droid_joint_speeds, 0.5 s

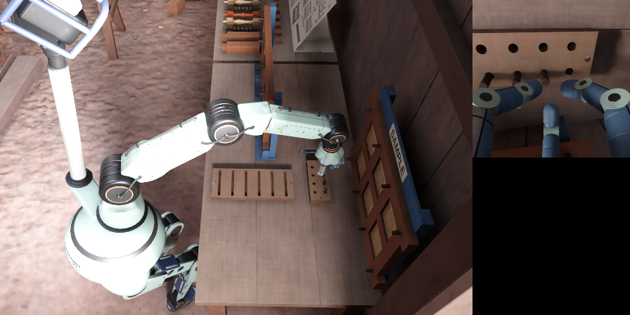R joints 30 45 56 14 64 -55, 582 -307 78, 15 5 -99, 93 34 16, 23, tips 0 -20 146, 17 10 146, -16 10 146. Torso joints 164. Base. Camera -199 -757 1289, 37 46 -81, 77 -63 0

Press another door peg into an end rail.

[0.00, 0.02, 0.05, -0.01, -0.06, 0.01, 0.84, 0.000, 0.000, 0.000, 0.000, 0.000, 0.000, 0.000, 0.000, 0.000, 0.000, 0.000, 0.000, 0.000]
